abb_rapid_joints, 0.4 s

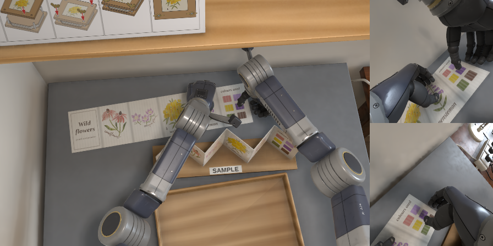R joints 7 69 -53 36 37 -97 112, 643 -151 22, 1 42 -91, -2 -91 -42, 30, tips 15 24 124, 21 68 125, 4 70 125, -12 71 122, -28 73 109. L joints 3 59 -59 53 33 -49 25, 670 -39 19, 10 -10 -99, -92 36 -13, 32, tips 15 -23 124, 21 -70 126, 4 -70 125, -12 -70 122, -28 -73 109. Torso joints 529. Base. Camera 180 133 1229, 34 -7 -94, -20 -98 0
T_ROB_R: MoveAbsJ [6.5,69.4,-53.5,35.9,37.3,-96.9,112.2], vmax, fine, tool0;
T_ROB_R: g_MoveTo 30.1;
T_ROB_R: Set_thumb [15.1,23.8,124.5];
T_ROB_R: Set_index [20.8,68.1,125.1];
T_ROB_R: Set_middle [3.8,69.6,125.1];
T_ROB_R: Set_ring [-12.4,70.7,121.7];
T_ROB_R: Set_little [-27.5,72.6,109.3];
T_ROB_L: MoveAbsJ [3.2,58.6,-59.2,53.2,32.7,-49.5,25.0], vmax, fine, tool0;
T_ROB_L: g_MoveTo 31.6;
T_ROB_L: Set_thumb [15.5,-23.2,124.3];
T_ROB_L: Set_index [20.9,-69.6,125.7];
T_ROB_L: Set_middle [4.0,-69.9,125.3];
T_ROB_L: Set_ring [-12.5,-70.4,121.9];
T_ROB_L: Set_little [-27.9,-73.0,109.4];
Set_torso [528.7];
Set_base [0.0,0.0,0.0];

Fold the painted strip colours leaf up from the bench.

T_ROB_R: MoveAbsJ [5.1,69.7,-53.1,33.8,37.7,-96.1,112.0], vmax, fine, tool0;
T_ROB_R: g_MoveTo 33.5;
T_ROB_R: Set_index [21.2,75.1,126.1];
T_ROB_R: Set_middle [4.1,70.4,125.8];
T_ROB_R: Set_little [-27.5,72.5,109.3];
T_ROB_L: MoveAbsJ [2.8,58.0,-59.3,51.9,32.5,-48.3,24.9], vmax, fine, tool0;
T_ROB_L: g_MoveTo 38.4;
T_ROB_L: Set_thumb [15.5,-16.9,125.2];
T_ROB_L: Set_index [20.8,-69.8,125.7];
T_ROB_L: Set_middle [4.0,-70.1,124.5];
T_ROB_L: Set_ring [-12.5,-70.3,122.0];
T_ROB_L: Set_little [-27.8,-72.8,109.4];
Set_base [0.0,0.1,0.0];
